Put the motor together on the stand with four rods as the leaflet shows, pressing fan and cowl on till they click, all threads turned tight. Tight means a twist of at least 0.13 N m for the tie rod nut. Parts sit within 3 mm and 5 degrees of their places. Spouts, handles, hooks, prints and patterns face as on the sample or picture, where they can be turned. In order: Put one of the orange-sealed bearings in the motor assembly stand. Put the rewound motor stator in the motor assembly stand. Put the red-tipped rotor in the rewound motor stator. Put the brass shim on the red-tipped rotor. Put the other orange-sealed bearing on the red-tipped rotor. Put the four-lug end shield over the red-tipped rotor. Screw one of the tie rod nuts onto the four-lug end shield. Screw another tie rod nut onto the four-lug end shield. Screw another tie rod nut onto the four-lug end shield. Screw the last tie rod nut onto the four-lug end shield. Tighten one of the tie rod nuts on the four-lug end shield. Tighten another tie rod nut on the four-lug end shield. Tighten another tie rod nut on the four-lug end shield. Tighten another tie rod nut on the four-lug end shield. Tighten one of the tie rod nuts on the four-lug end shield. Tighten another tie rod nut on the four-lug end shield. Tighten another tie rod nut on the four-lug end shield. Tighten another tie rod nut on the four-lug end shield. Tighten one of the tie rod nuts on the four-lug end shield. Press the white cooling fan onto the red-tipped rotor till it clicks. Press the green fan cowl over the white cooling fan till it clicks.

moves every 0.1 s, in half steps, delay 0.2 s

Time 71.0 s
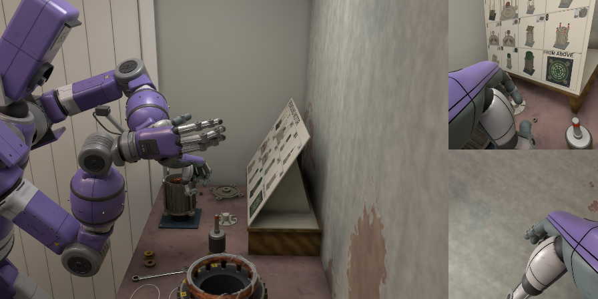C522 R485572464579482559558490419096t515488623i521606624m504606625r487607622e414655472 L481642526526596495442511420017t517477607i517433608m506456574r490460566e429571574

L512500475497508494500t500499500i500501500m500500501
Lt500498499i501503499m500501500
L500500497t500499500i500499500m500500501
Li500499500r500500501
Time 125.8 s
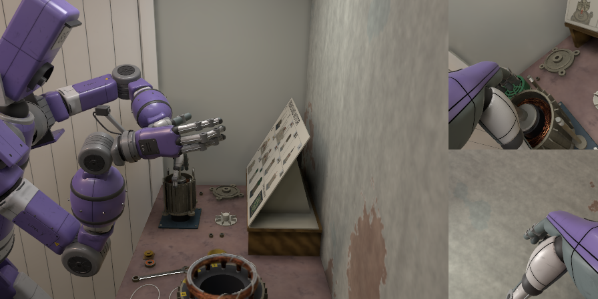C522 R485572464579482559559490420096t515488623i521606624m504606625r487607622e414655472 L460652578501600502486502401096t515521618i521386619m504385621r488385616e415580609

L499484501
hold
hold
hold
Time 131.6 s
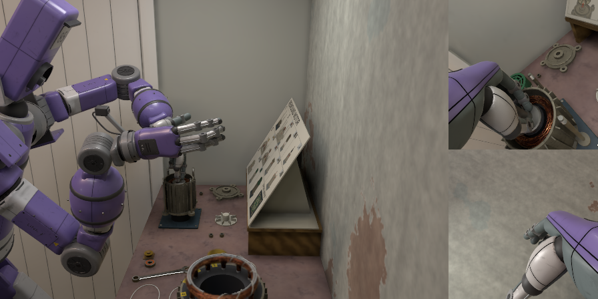C522 R485572464579482559559490420096t515488623i521606624m504606625r487607622e414655472 L459655579498600501486500401011t515467624i523443625m506440625r490460565e415582610

L497526503e504504496
L497530503
L496530501
L496532501
L496532501
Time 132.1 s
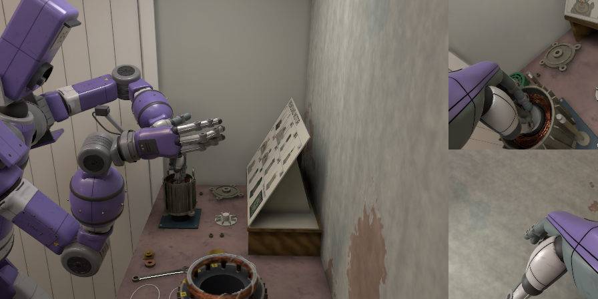C522 R485572464579482559559490420096t515488623i521606624m504606625r487607622e414655472 L459656579498600500486500401011t515467624i523443625m506440625r490460565e416582610

L496536501
L496538504
L496540504
Lt501498500m500501500
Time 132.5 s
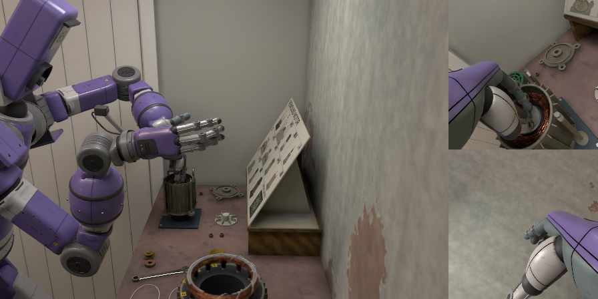C522 R485572464579482559559490419096t515488623i521606624m504606625r487607622e414655472 L459658579499600501486501401011t515467624i523443625m506440625r490460565e416583609

Lt501496500i500501500r500500499
Lt501495500m500501500
L494538503t501497500
L494528503t500499500
L496514504t500501500i500499500m500499500r500500501
L497486503t500502500m500498500
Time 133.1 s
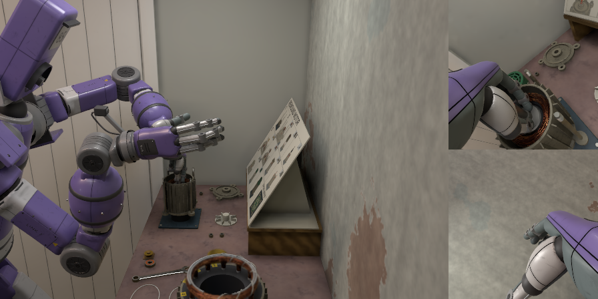C522 R485572464579482559559490419096t515488623i521606624m504606625r487607622e414655472 L459658579499600500486500401010t515467624i523443625m506441625r490460564e416583610

L497452500t500503500i500497500m500497500
L499426499t500503500i500497500m500497500e489460503
L499426499t500503500i500493500m500495500e486460502
L501442499r500500501e490472501
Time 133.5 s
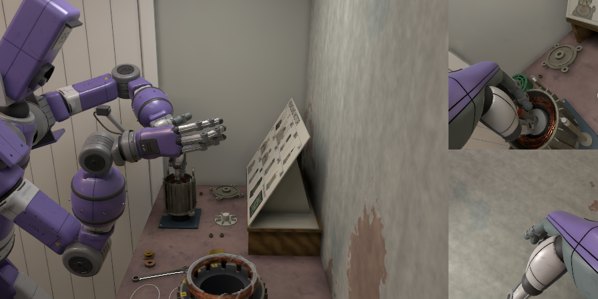C522 R485572464579482559559490420096t515488623i521606624m504606625r487607622e415655472 L459651579497600500486500401015t515470624i523441625m506438625r490460565e415581610

L503466500i500495500e494484500
L501486501r500500501e497492500
Le499494499
hold
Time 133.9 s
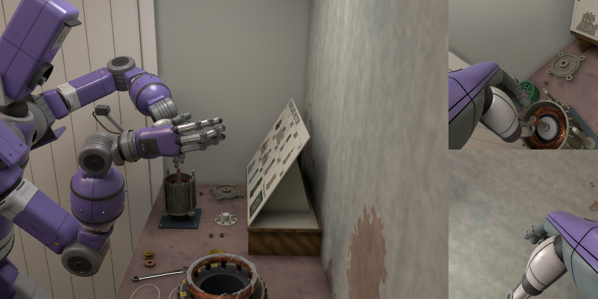C522 R485572464579483559559490420096t515488623i521606624m504606625r487607622e414655472 L459640579497600500486500401023t515472624i523434625m506434625r490460565e413574611

hold
hold
Lt500505502i500494502m500503498
Lt500517503i498481503m499516486
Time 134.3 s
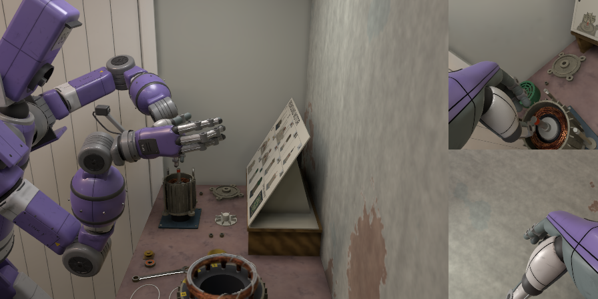C522 R485572464579482559559490420096t515488623i521606624m504606625r487607622e415655472 L459640579497600501486500401023t515472624i523434625m506434625r490460566e412573610

Lt500529501i497469501m499521470
Lt500533498i493469497m500518460
Lt501524496i494480495m501508468
Li495491497m501500482
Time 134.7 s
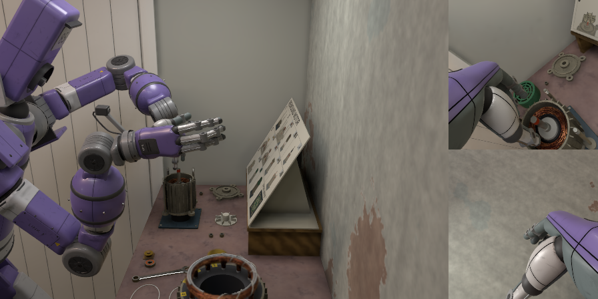C522 R485572464579482559559490420096t515488623i521606624m504606625r487607622e415655472 L459640579497600501486500401048t514494627i521408628m505453602r490460566e412573610

Lm500499492
Lm500499496
hold
Lt500498500i500501500
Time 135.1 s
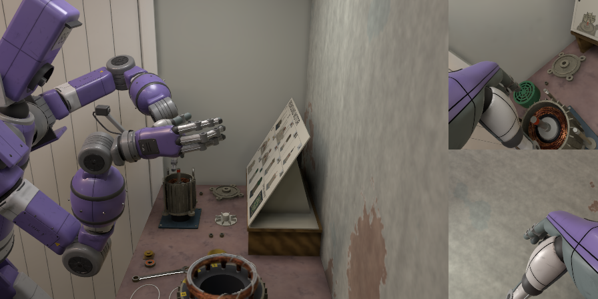C522 R485572464579482559559490420096t515488623i521606624m504606625r487607622e415655472 L459640579497600501486500401070t515511623i515395624m506456576r490460566e412573610

L500494500t500489502i500506502
L500482500t500485501i500511501e496486498
L492480483499504499500t500485495i500511500e497472489
L481486457499514496500t500488490i500509497e502470482
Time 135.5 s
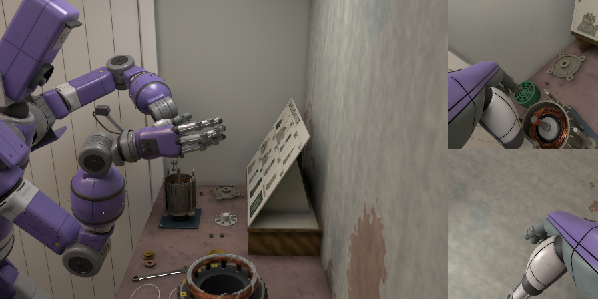C522 R485572464579482559559490420096t515488623i521606624m504606625r487607622e415655472 L459639579497600500486500401062t516506624i515400626m506456575r490460566e412573610

L471502431497522494500t500488483i500510489e510484479
L461514410496530493500t501489487i501512483e521494469
L455524400496534490500t500492492i501510486e529498458
L455524397497534489500i501508492e535500450
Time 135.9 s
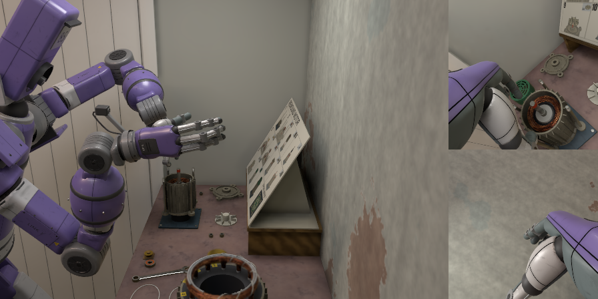C522 R485572464579482559559490419096t515488623i521606624m504606625r487607622e414655472 L454637568501600499475499403036t516487611i515416619m506456575r490460566e413568607

L455526397496534490500t500497499i500503498e539500433
L453532395497534491500
L456538401499534490500t500496499i500504499m500500499r500500499
L461552410499536490500t500499500i500502500m500501500r500500501
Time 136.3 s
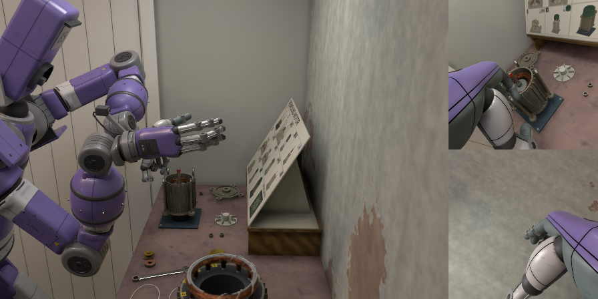C522 R485572464579483559558490419096t515488623i521606624m504606625r487607622e414655472 L445643546508600496451501413025t516481606i516426608m506456575r490460566e420568596

L469572430500534492500t500498500i500504499m500500499r501500500
L480592456500528494500t501494499i501507498m500500497r500500497
L489596477500524497500t500501500i500499500m500500501r500500501e522586471
L496586493501518499500m500500501r500500501e514598503
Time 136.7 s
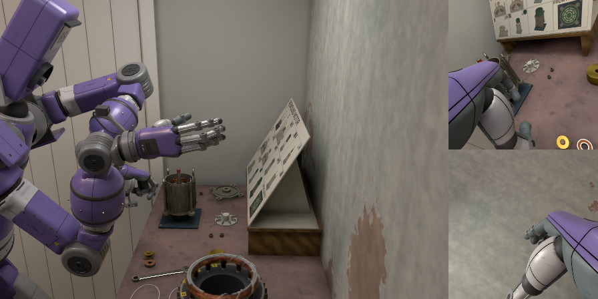C522 R485572464579482559558490419096t515488623i521606624m504606625r487607622e414655472 L437656528514599494431506428020t516478606i517429607m506456574r490460566e429575577

L500566500501512499500r500500502e505582511
L500542503e501552513
L500520500500504500500e498526507
L500508500500502500500
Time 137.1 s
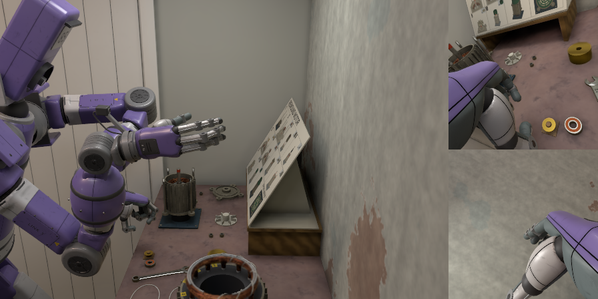C522 R485572464579483559559490420096t515488623i521606624m504606625r487607622e414655472 L436673526514599494423507437022t516479606i517428607m506456574r490460566e433593574

hold
hold
L500502500
L504510499501500504500
L510522493503500509500e498526504
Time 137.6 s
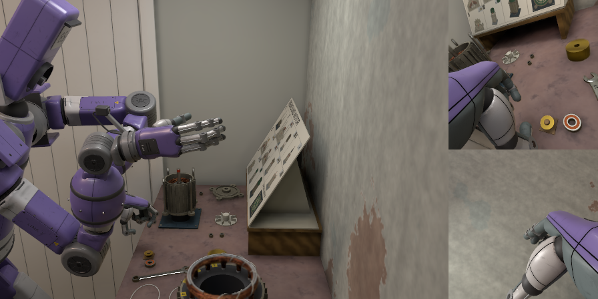C522 R485572464579482559559490420096t515488623i521606624m504606625r487607622e414655472 L436675526514599494422507438022t516479606i517427607m506456574r490460566e432596575

L517542489507500516500e499544501
L523558486509500519500e499546490
L517560489508500514500e496548490
L509550495504500507500e492550500
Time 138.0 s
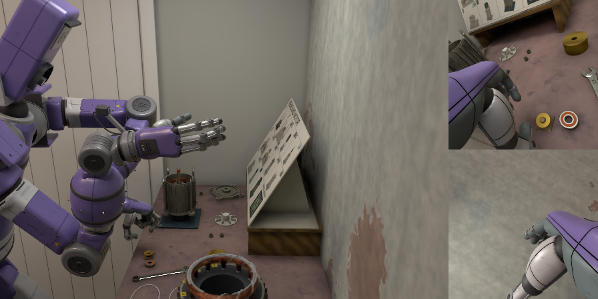C522 R485572464579483559559490420096t515488623i521606624m504606625r487607622e414655472 L438680525508600496422504438022t516479606i517427607m506456574r490460566e432601576

L501540499e493540501
L501528501
L500516500
hold
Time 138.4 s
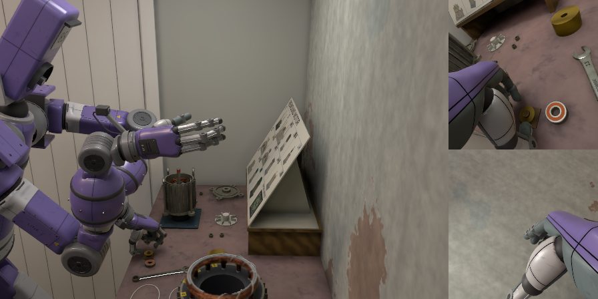C522 R485572464579483559559490419096t515488623i521606624m504606625r487607622e414655472 L440691524500600500422500438022t516479606i517427607m506456574r490460566e431611574

hold
hold
Lt501495500i501505500
Lt501490500i501509500
Lt500498500i500502500m500500499r500500499
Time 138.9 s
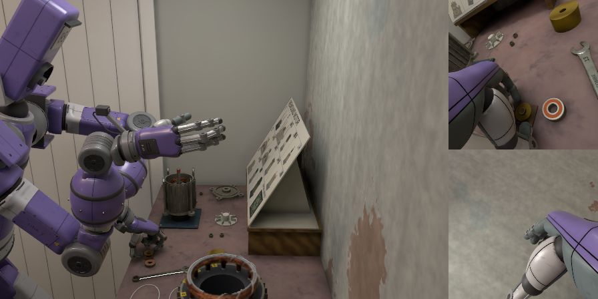C522 R485572464579482559559490420096t515488623i521606624m504606625r487607622e414655472 L440693524501600500421501438022t516479606i517427607m506456574r490460566e431613574

Li500501500m500500501r499500500
Lt500501500i500503500m500500501r500500501
Lt500498500r500500501
Lt501496500
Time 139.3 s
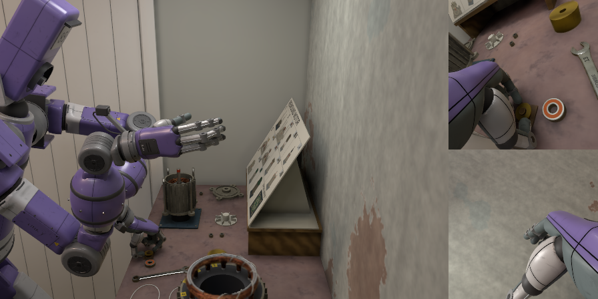C522 R485572464579482559559490420096t515488623i521606624m504606625r487607622e414655472 L440693524501600500421501438016t517475606i517432607m506456574r490460566e431613574

Lt501496500i500502500
Lt500499500i500501500
Lt500499499i500503499m500500499r500500498
Lt500498498i501504498m500500497r500500497
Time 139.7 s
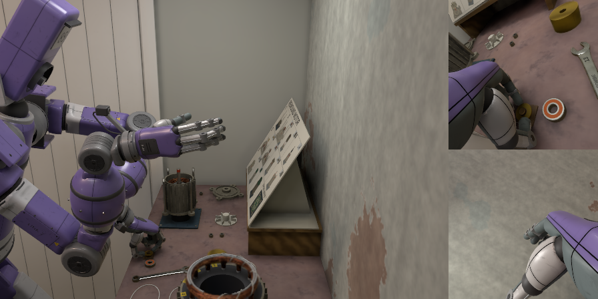C522 R485572464579482559559490420096t515488623i521606624m504606625r487607622e414655472 L440693524501600500421501438012t517473607i518435608m506456575r490460567e431612574

Lr500500497
Lt500497499i501504499m500500497r500500497
Lm500500497r500500497
Lm500500497r500500497
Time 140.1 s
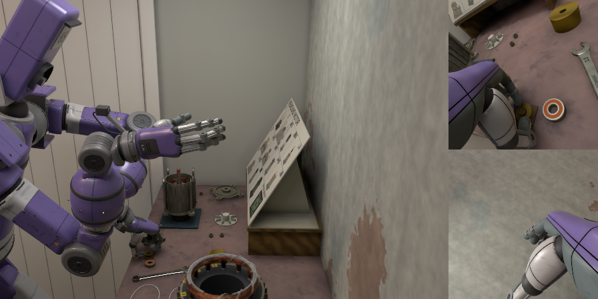C522 R485572464579482559559490420096t515488623i521606624m504606625r487607622e414655472 L440693524501600500421501438011t517472606i518436607m506456572r490460564e431612574

Lm500500497r500500497
hold
L500496500m500500497r500499498
L501488499
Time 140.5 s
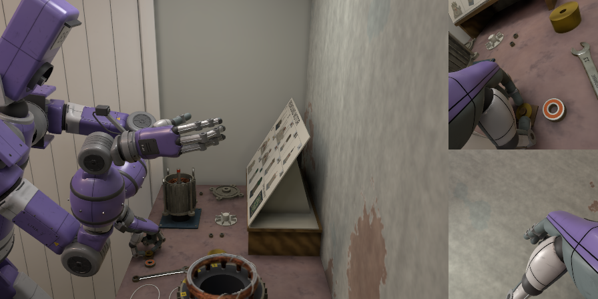C522 R485572464579482559559490420096t515488623i521606624m504606625r487607622e414655472 L440693524501600500421501438010t517472606i518436608m506456568r490460560e431612574

L503476500
L500460500499498501500i500505498m500499498r500499499
L499438501499496501500
L501416504500494500500e505448511
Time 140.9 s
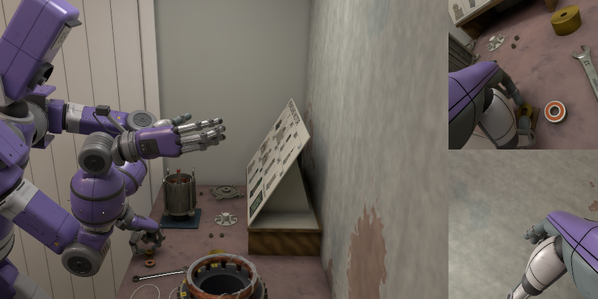C522 R485572464579482559559490420096t515488623i521606624m504606625r487607622e414655472 L441690524501600500421501438010t517471606i518436608m506456566r490459558e431611575

L507404519501490501500e502436523
L514402541501484501500e495416535
L521410566500478500500e484412556
L525424581500474500500e473410564
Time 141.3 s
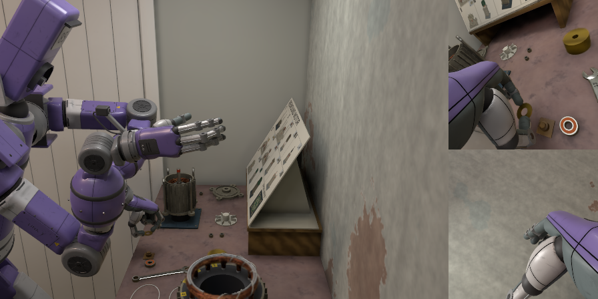C522 R485572464579482559559490420096t515488623i521606624m504606625r487607622e414655472 L441673526500600500425500434011t517471606i517436608m506455564r490458558e432601578

L530432593501472501500e464428570
L533440596503472500500e458450575
L533444598501472499500e453464575
L531442600501472499500
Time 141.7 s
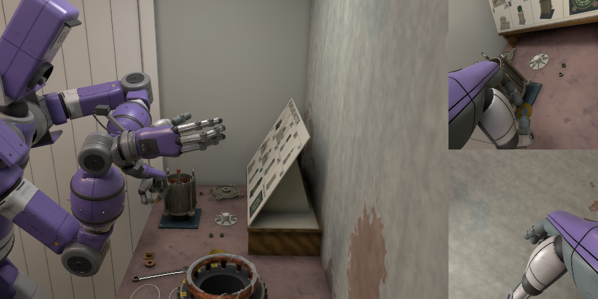C522 R485572464579482559559490420096t515488623i521606624m504606625r487607622e414655472 L446656542500600500438500422011t517471606i517436608m506455564r490458558e426583592

Re499500499 L530448601501472501500e449472562
L531452600500472500500e448462550
L530468587501474499500e459472536
L524492571501478499500
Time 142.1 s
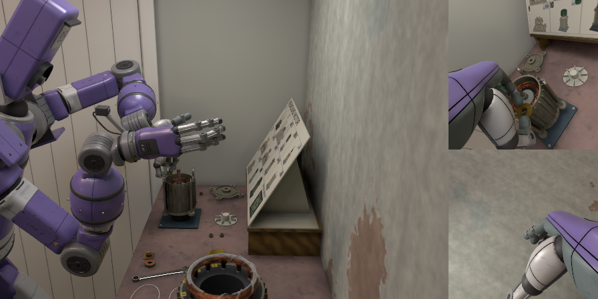C522 R485572464579483559559490420096t515488623i521606624m504606625r487607622e414655471 L453644564500600500456500410011t517471606i517436608m506455564r490458558e415576608

L514514544503486500500
L507526519
L503522503
hold
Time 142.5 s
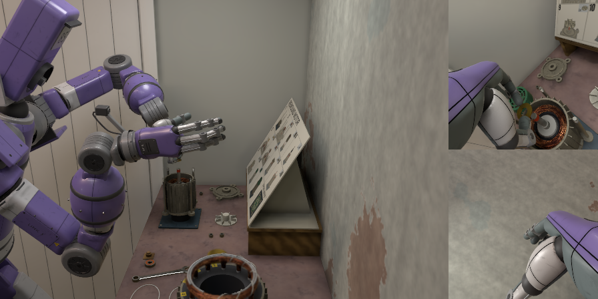C522 R485572464579483559559490420096t515488623i521606624m504606625r487607622e414655471 L458641579500600500470500405011t517471606i517436608m506455564r490458558e409574614

hold
hold
L500506500
L499512501499500501500
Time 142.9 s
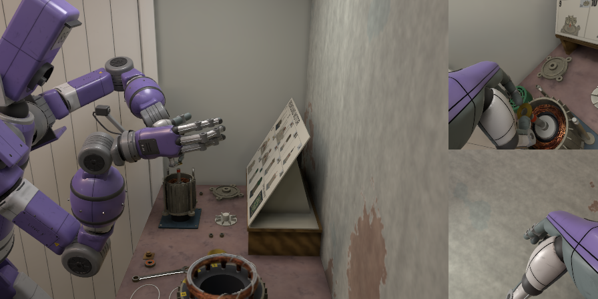C522 R485572464579482559559490420096t515488623i521606624m504606625r487607622e414655471 L458644579500600501470501404011t517471606i517436608m506455564r490458558e410575614

L497516500500500503500
L500516500
L500514500
L500512500
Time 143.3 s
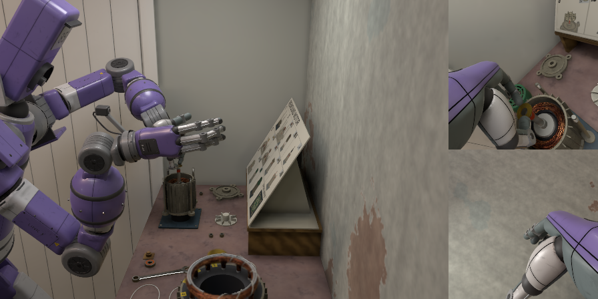C522 R485572464579483559559490420096t515488623i521606624m504606625r487607622e414655471 L458646579499600501470501404011t517471606i517436608m506455564r490458558e410576614

L500510500
L500508500
hold
hold
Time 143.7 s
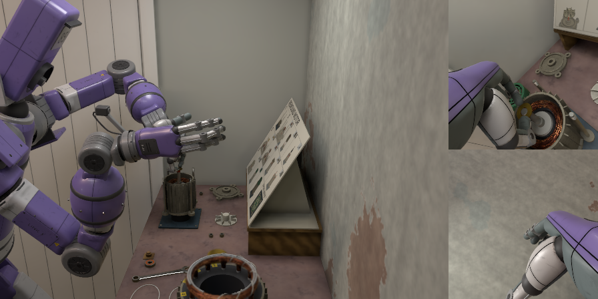C522 R485572464579482559559490420096t515488623i521606624m504606625r487607622e414655471 L458649579499600501470501404011t517471606i517436608m506455564r490458558e411578614

hold
L500510500
L500520500
L500526500499500496500t499499499i501506497
L500524500496500490500
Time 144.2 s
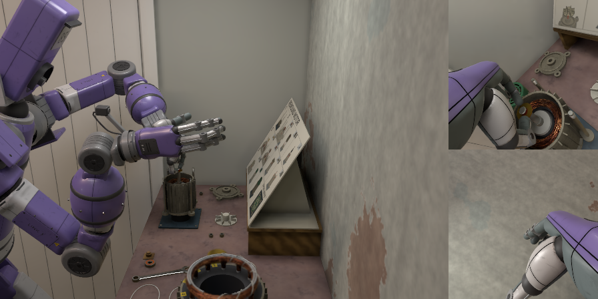C522 R485572464579482559559490420096t515488623i521606624m504606625r487607622e414655471 L458651579499600501470501404011t517471606i517436608m506455564r490458558e411578614

L497522500493500481500
L496522501494500476500e487508515
L497516500493500479500e487508515
L499508499496500487500e491506511
